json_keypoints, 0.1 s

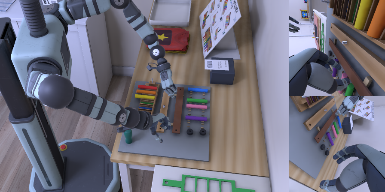R 482 -310 937, 46 -27 -85, 50 87 0, 51, tips 13 8 105, 20 71 105, 5 71 105, -8 34 56. L 571 -8 838, 55 -14 -82, 24 97 0, 13, tips 12 -21 104, 13 -58 106, 5 -36 62, -8 -34 55. Base. Camera 379 -1062 1908, 4 70 -71, 100 -9 -4
{"right": {"points": [427.2, -277.6, 1038.9, 464.4, -340.6, 937.3, 500.0, -278.9, 937.1], "thumb": [12.7, 7.6, 104.8], "index": [20.1, 71.4, 105.5], "middle": [5.2, 71.4, 105.4], "ring": [-8.5, 34.0, 55.7]}, "left": {"points": [504.7, 8.1, 937.0, 574.7, 7.9, 838.1, 566.6, -24.5, 838.2], "thumb": [12.5, -21.1, 104.2], "index": [12.7, -57.8, 105.8], "middle": [5.2, -36.4, 62.2], "ring": [-8.2, -33.9, 55.1]}, "base": [0.0, 0.0, 0.000]}

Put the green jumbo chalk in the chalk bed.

{"right": {"points": [427.5, -277.8, 1038.7, 464.7, -340.9, 937.1, 500.4, -279.0, 936.9], "thumb": [12.9, 8.1, 105.0], "index": [19.4, 71.9, 105.4], "middle": [5.2, 71.4, 105.5], "ring": [-8.4, 34.0, 55.0]}, "left": {"points": [544.9, 0.5, 929.2, 614.8, 0.8, 830.2, 607.1, -31.5, 830.2], "thumb": [12.3, -20.5, 104.1], "index": [12.6, -57.9, 105.1], "middle": [4.8, -36.8, 61.7], "ring": [-8.2, -34.0, 55.0]}}
